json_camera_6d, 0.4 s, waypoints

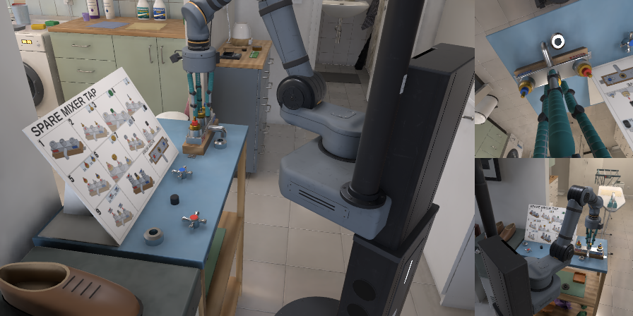R -117 -152 1190, -2 87 50, 27 48 -83, 29. Base. Camera 563, 2 -87 -50
{"arm": {"position": [-0.117, -0.152, 1.190], "rotation": [0.963, -0.119, 0.241, 0.268, 0.482, -0.834], "gripper": 0.029}, "base": [0.000, 0.000, 0.000]}

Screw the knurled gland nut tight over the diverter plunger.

{"arm": {"position": [-0.117, -0.151, 1.191], "rotation": [0.875, 0.254, -0.412, -0.484, 0.428, -0.763], "gripper": 0.039}, "base": [0.000, 0.000, 0.000]}
